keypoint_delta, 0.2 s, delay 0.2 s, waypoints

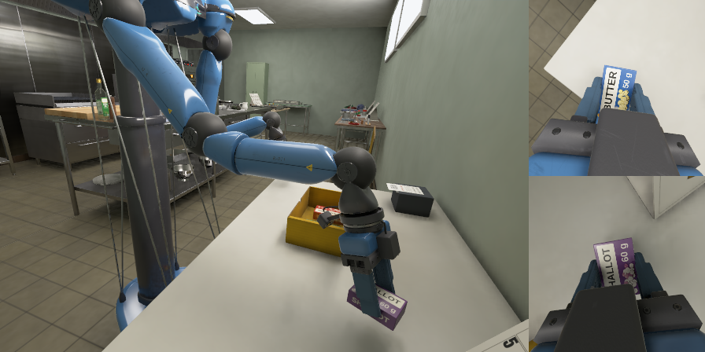R 210 326 347, 26 93 -27, -71 0 -70, 51. L 117 328 1073, 37 93 8, 21 0 -98, 44. Base. Camera 400, 2 32 95, 100 -5 0

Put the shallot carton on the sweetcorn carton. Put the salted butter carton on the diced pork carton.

R466470567499500506517500506 L530480436491500493509500483 B501500500
